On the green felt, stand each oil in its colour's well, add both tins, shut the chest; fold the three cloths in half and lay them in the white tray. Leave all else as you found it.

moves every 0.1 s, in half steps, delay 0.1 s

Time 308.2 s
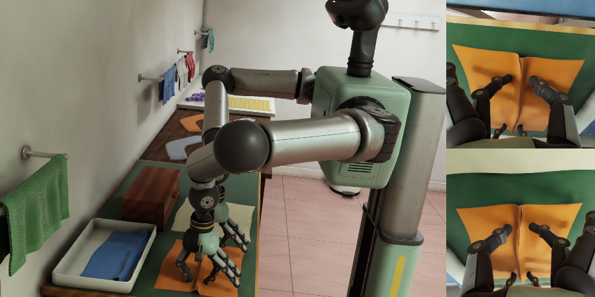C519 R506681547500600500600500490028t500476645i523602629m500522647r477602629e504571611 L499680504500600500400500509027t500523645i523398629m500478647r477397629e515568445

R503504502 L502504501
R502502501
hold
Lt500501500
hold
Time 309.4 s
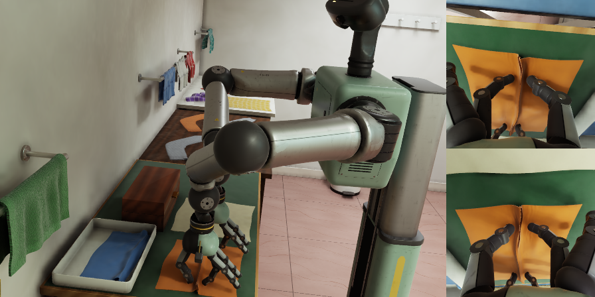C519 R507681547500600500600500491020t500482645i523602629m500519646r477602629e504572610 L499681505500600500400500509019t500519645i523398629m500482647r477397629e515568445

Rt500505500m500495500 Lt500495500m500505500
Rt500505500m500495500 Lt500495500m500506500
Rt500505500m500495500 Lt500495500m500506500
Rt500505500m500495500 Lt500495500m500506500
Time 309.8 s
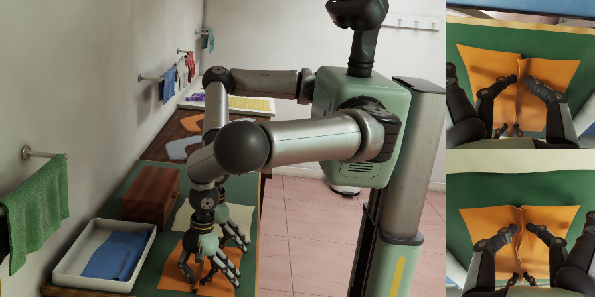C519 R507681547500600500600500491013t500486645i523602629m500517647r477602629e504572610 L499681505500600500400500509011t500515645i523398629m500486647r477397629e515568445

Rt500505500m500498500 Lt500494500m500506500
Rt500505500m500500499 Lt500494500m500506500
Rt500505500 Lt500494499m500507499
R500502503t500505500 Lt500494499m500507499
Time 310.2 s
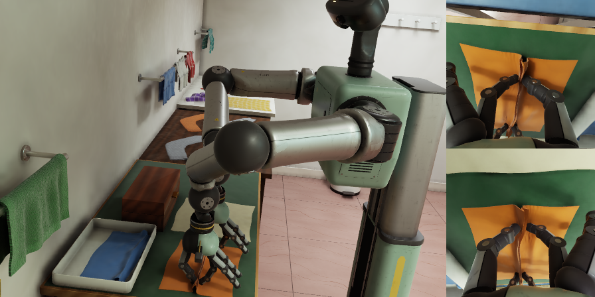C519 R506681547500600500600500490007t500491645i523602629m500516646r477602629e504572610 L499681505500600500400500510001t500510646i523398629m500491648r477397629e515568445

Rt500505500m500501501 Lt500497499m500503499
Rt500505500m500501501 Lt500493497i500501501m500511495r500501501
Rt500503498m500496499 Lt500488494i500503503m500518491r500504504
Rt500508496i500498502m500488496r500497503 Lt500485493i500506505m500523488r500508507
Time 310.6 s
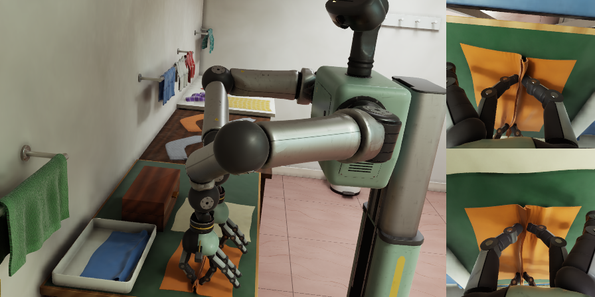C519 R506681547500600500600500490003t500495645i523602629m500516647r477602629e504572610 L499681505500600500400500509000t500509646i523398629m500491648r477398629e515568445

Rt500512494i500495504m500481492r500494505 Li500506505
Rt500512494i500494505m500481492r500494505 Li500506505r500507505
Rt500511494i500494505r500494505 Li500506505r500507505
Ri500494505r500494505 Li500507505
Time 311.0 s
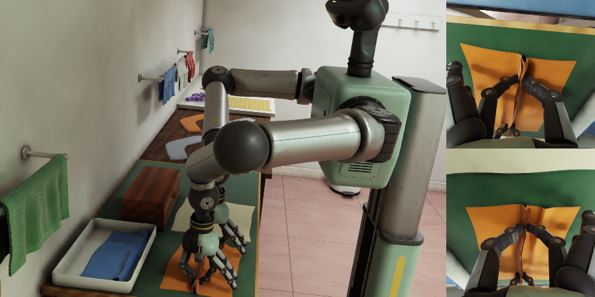C519 R506681547500600500600500490000t500497644i523598633m500515646r477597634e504572610 L499681505500600500400500510000t500509645i523405635m500491647r477406637e515568445

Ri500493505r500494505 Li500507504r500507504
Ri500493504r500494504 Li500507504r500506504
Ri500493504 Li500507504r500505503
Ri500493504 Li500507504r500505503
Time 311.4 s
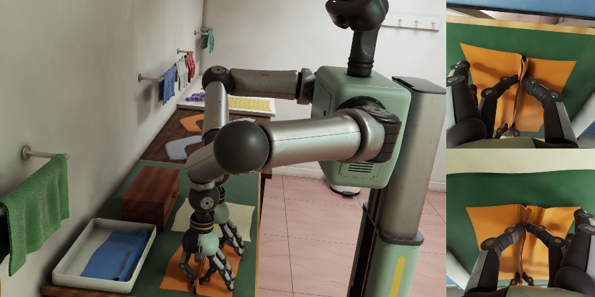C519 R506681547500600500600500490000t500497644i523589639m500515646r477587641e504572610 L499681505500600500400500510000t500509645i523414641m500491647r477414642e515568445

Ri500494504 Li500507504r500502501
Ri500494503r500503498 Li500506503r500502501
Ri500494503
R502500501i500494503 Lr500502501
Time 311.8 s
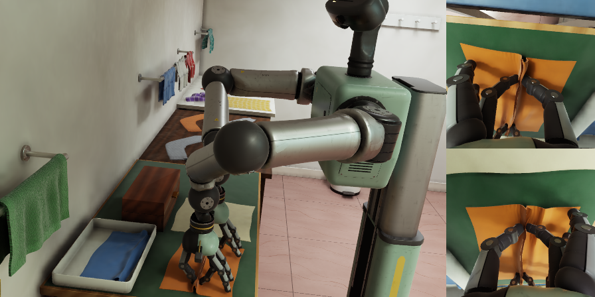C519 R506681547500600500600500490000t500497644i523582643m500515646r477585643e504572610 L499681505500600500400500510000t500509645i523421645m500491647r477417643e515568445

hold
hold
R503498502
Lr500501500
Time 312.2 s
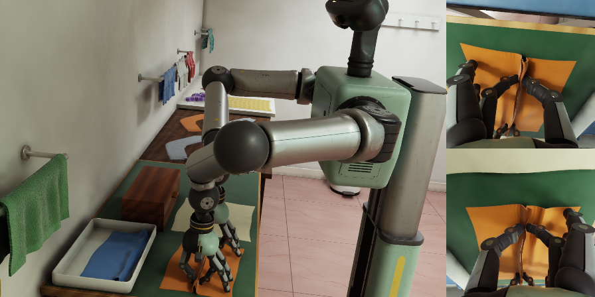C519 R506681547500600500600500490000t500497644i523578645m500515646r477585642e504572610 L499681505500600500400500510000t500509645i523422645m500491647r477418644e515568445

R502500501
Lr500501500
Lr500503501
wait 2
R502496501 L504498501
R502492501 L504494501
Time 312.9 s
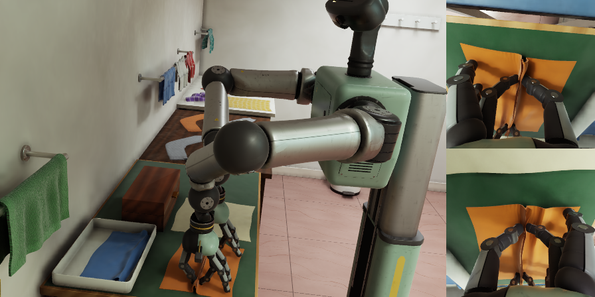C519 R506681547500600500600500490000t500497644i523577645m500514646r477586642e504572610 L499681505500600500400500509000t500509645i523422645m500491647r477422645e515568445

R500486503 L503486502
R500480503 L503480502
R502474501 L503474502
R502470501 L503468502
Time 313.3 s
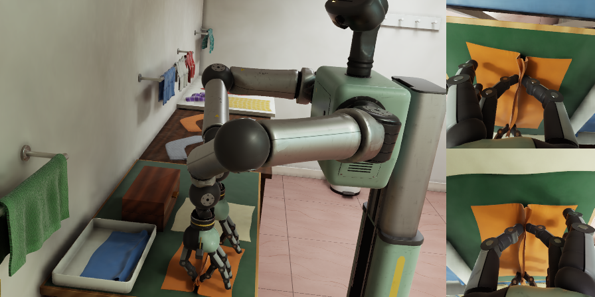C519 R506678547500600500600500490000t500497644i523577645m500514646r477586642e504570611 L500678505500600500400500510000t500509645i523422645m500491647r477422645e516567444

R502468501 L502466501
R500468503 L503468500
R502466501 L503468502
R502466501 L503468502
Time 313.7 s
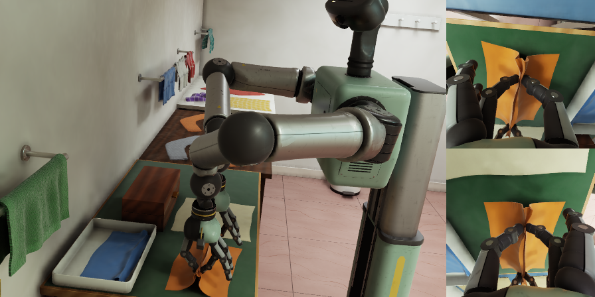C519 R506670547500600500600500490000t500497644i523577645m500514646r477586642e504565613 L500670505500600500400500509000t500509645i523422645m500491647r477422645e517562442

R500470503e502476504 L503468502
R502468501 L503466502
R502468501 L503466500e504476501
R502466501 L503468500
